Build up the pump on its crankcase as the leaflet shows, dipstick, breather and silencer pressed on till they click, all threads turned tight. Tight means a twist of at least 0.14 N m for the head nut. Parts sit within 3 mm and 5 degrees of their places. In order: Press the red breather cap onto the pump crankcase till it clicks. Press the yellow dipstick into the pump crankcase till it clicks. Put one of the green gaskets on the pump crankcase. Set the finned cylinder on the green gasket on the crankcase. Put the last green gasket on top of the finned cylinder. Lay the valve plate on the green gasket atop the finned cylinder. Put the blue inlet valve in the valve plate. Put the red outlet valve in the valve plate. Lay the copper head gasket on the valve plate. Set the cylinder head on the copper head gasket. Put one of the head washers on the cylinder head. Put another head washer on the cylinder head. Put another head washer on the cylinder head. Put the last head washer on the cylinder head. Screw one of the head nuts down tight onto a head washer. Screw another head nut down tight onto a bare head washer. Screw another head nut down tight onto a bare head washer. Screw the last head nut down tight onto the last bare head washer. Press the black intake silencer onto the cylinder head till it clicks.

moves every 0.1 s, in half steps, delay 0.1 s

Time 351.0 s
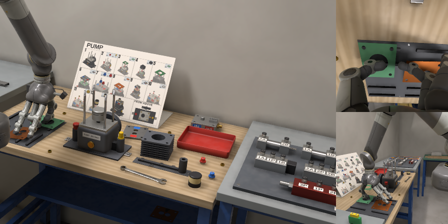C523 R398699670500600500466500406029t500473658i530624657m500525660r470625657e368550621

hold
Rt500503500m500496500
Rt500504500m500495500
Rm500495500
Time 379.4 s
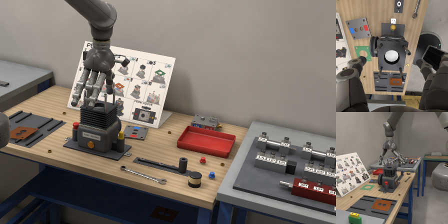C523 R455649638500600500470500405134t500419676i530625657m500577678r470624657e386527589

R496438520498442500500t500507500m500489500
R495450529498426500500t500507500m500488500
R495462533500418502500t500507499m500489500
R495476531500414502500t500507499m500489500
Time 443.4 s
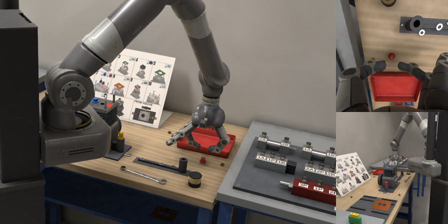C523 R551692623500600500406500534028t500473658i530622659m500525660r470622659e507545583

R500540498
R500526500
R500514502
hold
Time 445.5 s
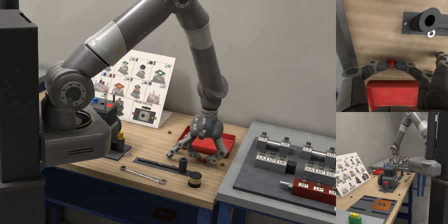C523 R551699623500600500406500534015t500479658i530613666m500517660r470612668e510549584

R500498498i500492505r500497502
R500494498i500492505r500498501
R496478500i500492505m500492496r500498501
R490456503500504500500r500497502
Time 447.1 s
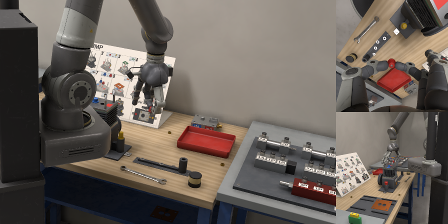C523 R496654631501600500472500596015t500479658i530595677m500517660r470596676e452518568

R391436518500552504500
R389444518500554504500
R395466520498552502500
R407496517498546502500
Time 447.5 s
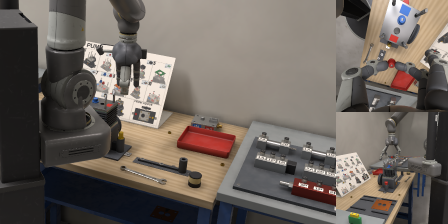C523 R472641635501600501512499599015t500479658i530595677m500517660r470595676e440517558

R431528512500534504500
R459552508500520504500
R480556506500510502500
R494544503
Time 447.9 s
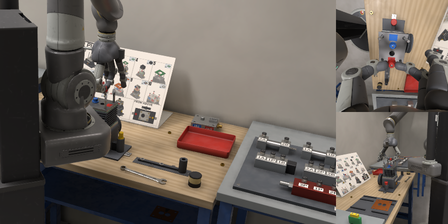C523 R459648637501600499534500594015t500479658i530595677m500517660r470595676e443517563

R498524500
hold
hold
hold
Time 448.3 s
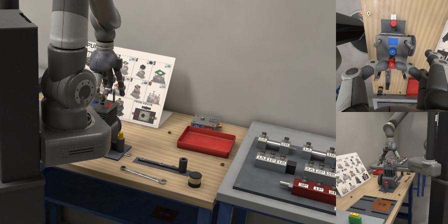C523 R459653637500600500534500594015t500479658i530595677m500517660r470595676e444518565

hold
hold
R500500500
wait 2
R502504500
R502510500
R500516500
R500518500
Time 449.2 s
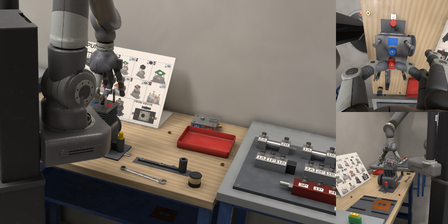C523 R459654637500600500534500594015t500479658i530595677m500517660r470595676e446518567

R500514500
R500512498
hold
hold
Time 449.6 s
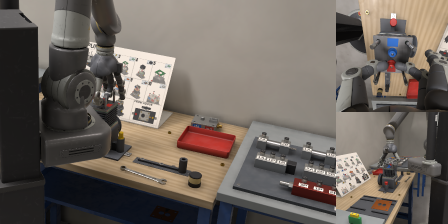C523 R459658637500600500534500594015t500479658i530595677m500517660r470595676e447518569

hold
R500500500t500503499m500494497
Rt500501500m500498499
Rt500499500m500501500
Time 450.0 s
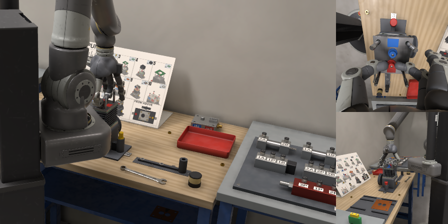C523 R459658637500600500534500594015t500479658i530595677m500517660r470595676e447518569

Rt500498500m500503500
Rt500496500m500504500
Ri500509496m500505500r500508496
Ri500517491m500503500r500519490
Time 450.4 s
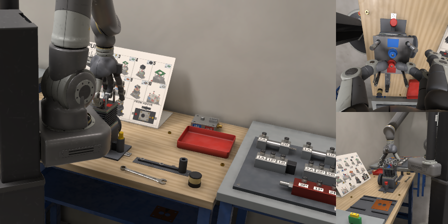C523 R459658637500600500534500594020t500476658i530595676m500520660r470595676e447518569

Ri500517490r500520488
Ri500513491r500516489
Ri500511491r500511491
Ri500511491r500508493
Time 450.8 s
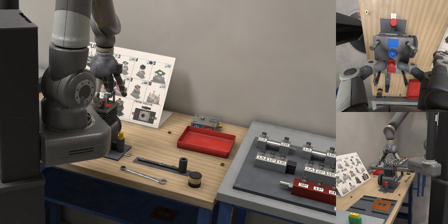C523 R459658637500600500534500594024t500475658i530614665m500522660r470617663e447518569

Rr500505495
Ri500505496r500503497
R500496500t500497500m500503500
R500484500
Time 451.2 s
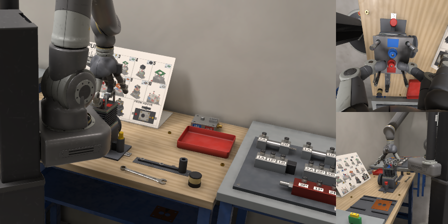C523 R459658637500600500534500594024t500475658i530624657m500522660r470624657e447518568

R500468500r500501500
R492444501t500499500
R482426506
R457432514
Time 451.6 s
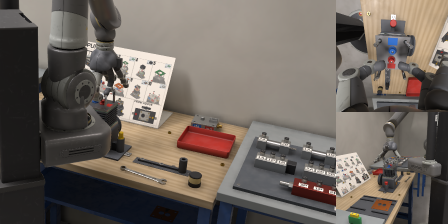C523 R458648637500600500534500594029t500472658i530625657m500525660r470625656e440517560

R434452522498498498500
R413488532498498496500
R399522535498498496500
R399550535498498496500
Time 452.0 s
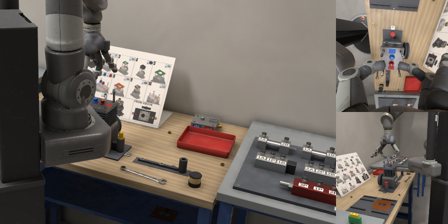C523 R442641643503600499533500594030t500472658i530625657m500525660r470625657e440517563

R405566533498498498500
R406576531498498498500
R409578533500498498500
R406580531500498498500
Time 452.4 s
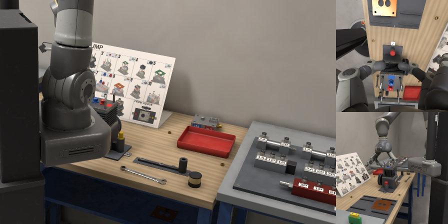C523 R421656649506600497532501595030t500472658i530625657m500525660r470625657e449522588

R406580531500500498500
R406580531502498498500
R408580531502498498500
R416572528500498498500
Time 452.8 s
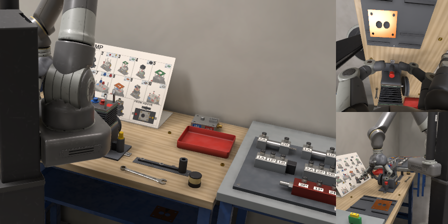C523 R400673656509600496531501595030t500472658i530625657m500525660r470625657e442535613

R428564525500498498500
R447548517
R469530511502500500500
R488512505
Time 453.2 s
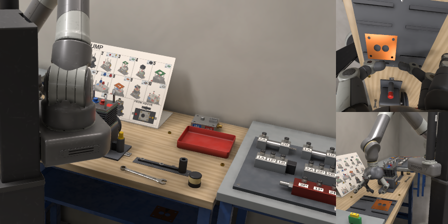C523 R386685661511599495531502595030t500472658i530625657m500525660r470625657e433545624

hold
R500500500
hold
hold
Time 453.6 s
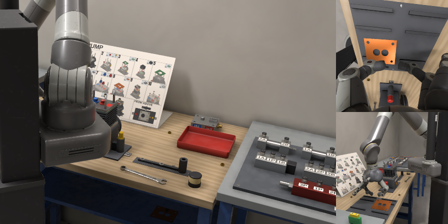C523 R385686661510599496531501595030t500472658i530625657m500525660r470625657e433545624

hold
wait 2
R502508500
R502520500
R500538500
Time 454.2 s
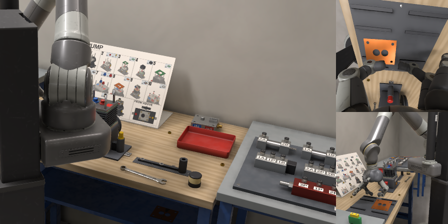C523 R385688661510599496531501595030t500472658i530625657m500525660r470625657e432546625

R500548500502502500500
R500548500
R500540500
R500526500
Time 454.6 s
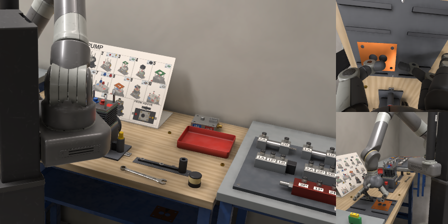C523 R385697661511599496532500595030t500472658i530625657m500525660r470625657e429552630

R500514500
hold
hold
R500500500
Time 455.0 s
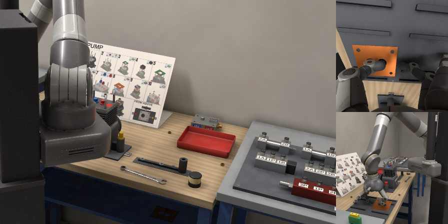C523 R385700661510599496532500595030t500472658i530625657m500525660r470625657e428553631

hold
Rt500505500m500495500
Rt500506500
Rm500495500
Rt500499500m500495500
Rm500495500
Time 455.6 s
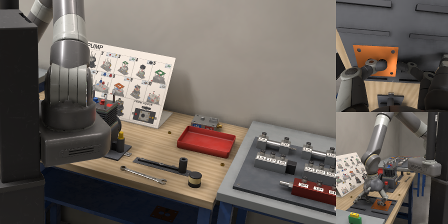C523 R385700661510599496532500595020t500477658i530625657m500520660r470625657e428553631

Rt500499499m500498499
Rt500503498i500497503m500496497r500498502
Ri500494505r500495504
Rt500504499i500493506m500496498r500493506
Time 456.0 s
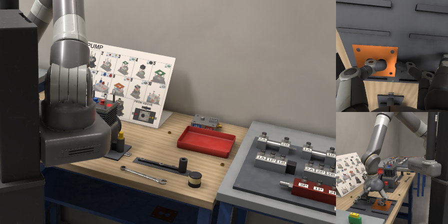C523 R385700661510599496532500595016t500476657i530623658m500516659r470624658e428553631

Ri500493506r500493506
Ri500492506r500492506
Rt500503499i500495504m500496499r500494505
Ri500497502r500496503
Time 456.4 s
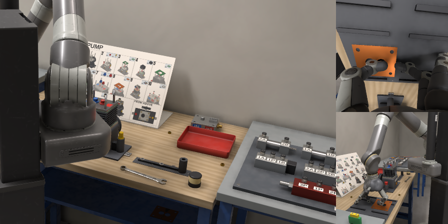C523 R385700662511599497532499595015t500478657i530616664m500516659r470617663e428553630

hold
R500496498t500503499i500499500m500495498r500499501
R502488498i500498501
R502468498i500497502r500501499
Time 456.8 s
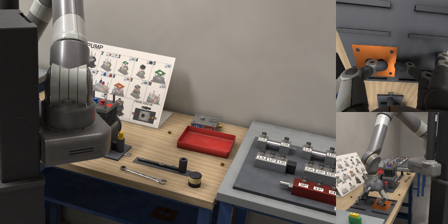C523 R385699661511599497532499595015t500478658i530614665m500516659r470615665e428552630

R504442500498498500500i500495503m500496498r500501499
R516414495498488500500t500504498i500493504r500499501
R531398489500478502500i500494504
R551392483500464504500
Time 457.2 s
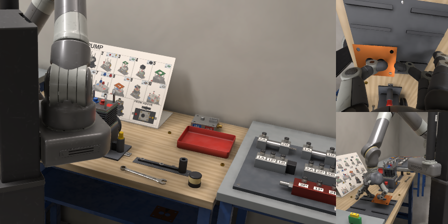C523 R388685661510599498525500597015t500478658i530608669m500516659r470613667e435541620

R564396478498454504500i500500501r500501499
R568400478498450504500i500502499r500502499
R568406476498450502500i500503498r500502498
R564414478498454502500i500503498
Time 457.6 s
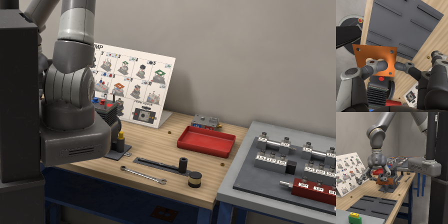C523 R401662656507600502491499600015t500478658i530608670m500516659r470615665e447526598

R558424481498458502500i500503498r500502498
R555432483496460502500
R555444483496460502500
R556456481496458502500
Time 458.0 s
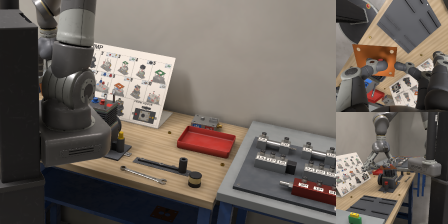C523 R414646652504600503460499592015t500478658i530611668m500516659r470611668e446519576

R556462481496458502500
R560470480496456502500
R566484480496452502500
R568492478496450502500
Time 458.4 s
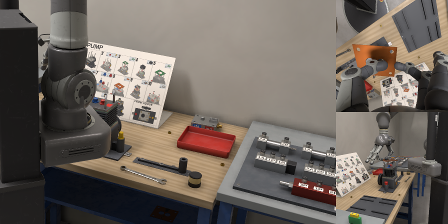C523 R427639648501600502432499573015t500478658i530611668m500516659r470612668e439518562

R568498478496450502500e498500482
R570508477496448500500
R562518480496452500500
R541522486496470500500
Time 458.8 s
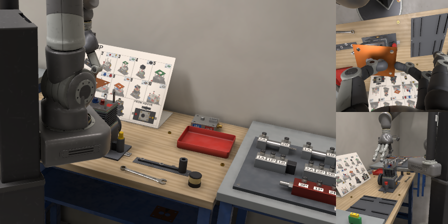C523 R442640643498600500409498542015t500478658i530611668m500516659r470612668e439517560

R518518494498488498500
R506510497498496498500
hold
R500498500
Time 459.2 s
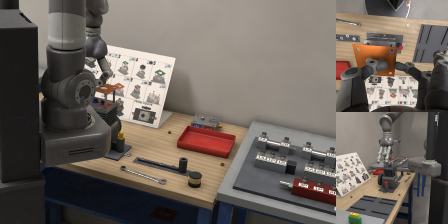C523 R446643642498600498405499532015t500478658i530611668m500516659r470612668e441517562

hold
hold
hold
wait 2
R498504500502500496500
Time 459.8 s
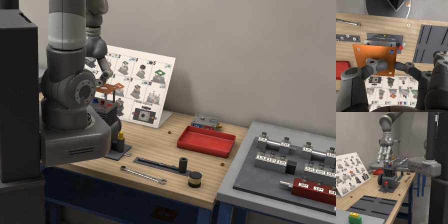C523 R446643642498600498405499533015t500478658i530611668m500516659r470612668e441517562

R498510500501502494500
R498516500499502494500
R500518500500500496500
R500514500
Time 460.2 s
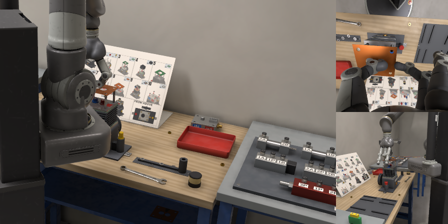C523 R445646642502600498406502534015t500478658i530611668m500516659r470612668e442518564

R500508500
R500504500
hold
hold
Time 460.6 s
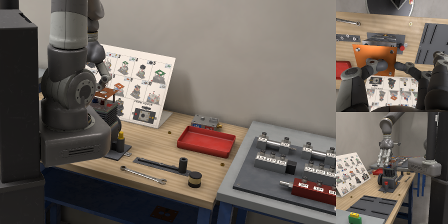C523 R445648642502600499406503533015t500478658i530611668m500516659r470612668e443518565

hold
R500504500500500498500
R500512500
R500516500500500498500
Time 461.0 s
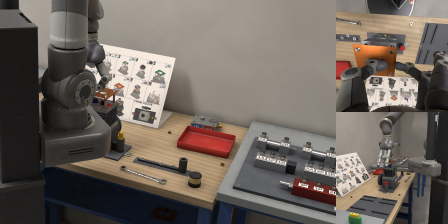C523 R445649642503600498406503533015t500478658i530611668m500516659r470612668e443518566

R500518498
R500516498
R500512500
hold
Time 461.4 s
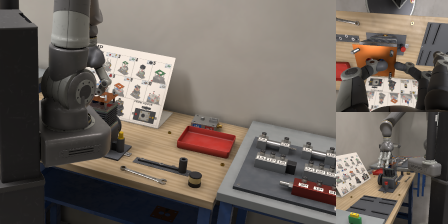C523 R446653642504600498406504533015t500478658i530611668m500516659r470612668e445518569

hold
hold
R500502500
R500506500
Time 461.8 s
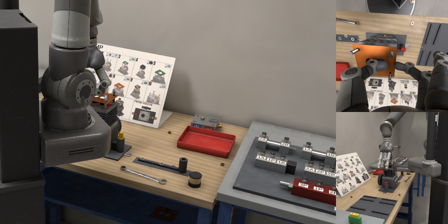C523 R445653642504600498406504533015t500478658i530611668m500516659r470612668e446518569

R500508500
R500506500
hold
hold
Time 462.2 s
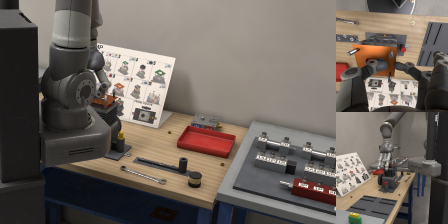C523 R445654642504600498406504533015t500478658i530611668m500516659r470612668e446518570

R500500498
hold
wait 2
Rt500502499m500498499r500503498
Rt500500499m500499500r500501500
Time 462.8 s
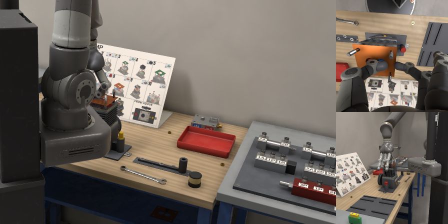C523 R445654642504600498406504533015t500478658i530611668m500516659r470612668e446518570

Rt500498500m500502500
Rt500497500m500503500
Rt500496500m500505500
Rt500494500i500504497m500508500r500503498
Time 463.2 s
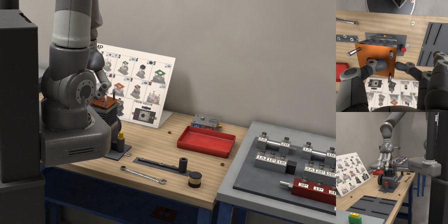C523 R445654642504600498406504533020t500475658i530611668m500518659r470612667e446518570

Ri500508494r500508494
Ri500510492r500509493
Rt500501500i500508493m500501501r500508493
Ri500506495r500505495
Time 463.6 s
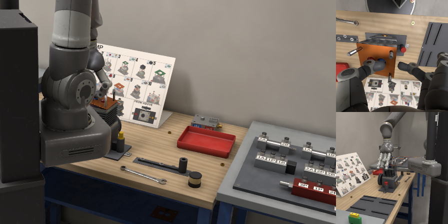C523 R445654642504600498406504533030t500471658i530621660m500525660r470621660e446518570

Rt500502500r500503497
Rr500505496
Rr500503497
Rr500504496
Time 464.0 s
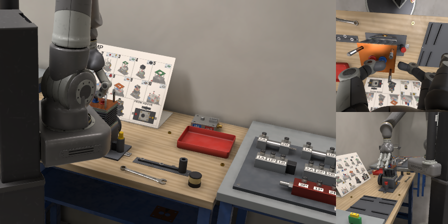C523 R445654642504600498406504533028t500473658i530624657m500524660r470623659e446518570

hold
R500498500t500492500m500509500
R502492500t500488505m500515507
R506488499t500487507
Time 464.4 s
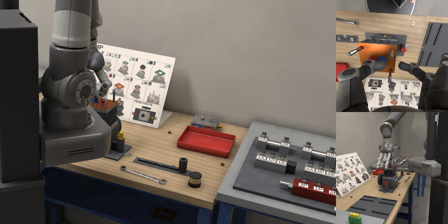C523 R446654642504600498406504533042t500467659i530624657m500532662r470625657e446518570

R512490497
R516492495500500502500
R519496492
R523498492502502502500
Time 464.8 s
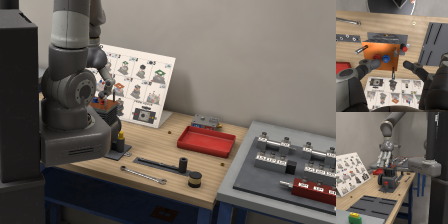C523 R449652641503600499406503533057t500458666i530624657m500539667r470625657e445518567

R523498492502502502500
R521498492502500502500
R521500492
R517500492500500502500
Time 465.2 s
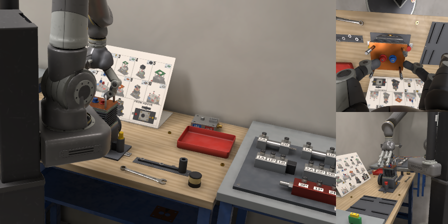C523 R454652639501600500406501534057t500458665i530624657m500539667r470625657e444518565

R512498495
hold
hold
hold
hold
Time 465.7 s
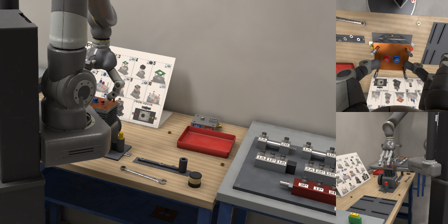C523 R455651639500600500406500534057t500458665i530624657m500539667r470625657e443518565

R500508500
R500516500
R500518500
R500518500
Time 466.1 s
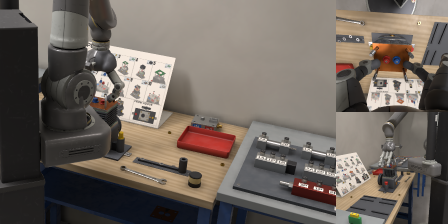C523 R455654639500600500406500534057t500458665i530624657m500539667r470625657e445518567

R500514498
R500508498
R500506496t500500501
R497506494
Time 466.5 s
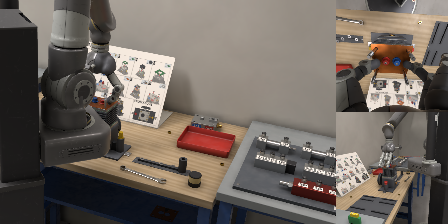C523 R455655639501600500406501534057t500459664i530624657m500539667r470625657e446518568

R497506492t500499501
Rm500501501
hold
hold
R500500496t500498502
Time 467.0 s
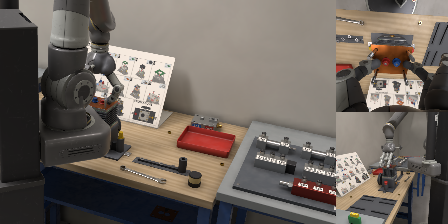C523 R455655638501600500406501534057t500459665i530624657m500539667r470625657e446518567

R500494496
R500488498
R500486500
R500490500t500501500
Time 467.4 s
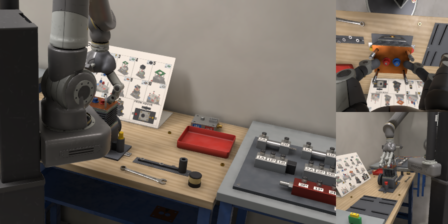C523 R455653638501600500406500534060t500457666i530624657m500540668r470625657e444518565

Rt500501499m500499500
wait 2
Rt500498501i500499501m500502501r500498501
Rt500486509i500491507m500514508r500491508
Rt500467513i500479515m500532512r500479515
